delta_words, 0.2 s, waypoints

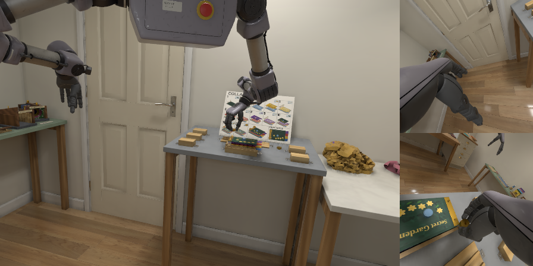R 199 297 1347, 0 100 1, -91 0 -41, 18, tips 16 30 124, 22 63 125, 5 63 125, -12 43 56, -28 40 51. L -474 184 1019, 0 100 0, 26 0 -97, 96, tips 15 12 123, 26 -105 124, 5 -106 125, -16 -106 122, -40 -102 103. Base. Camera 400, 2 24 97, 100 -7 0

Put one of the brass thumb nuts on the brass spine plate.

R right 1 down 7 near 4 ccw 1 close 15t500509498i500498499m500493497r500499501l500500500 L right 0 B500500500
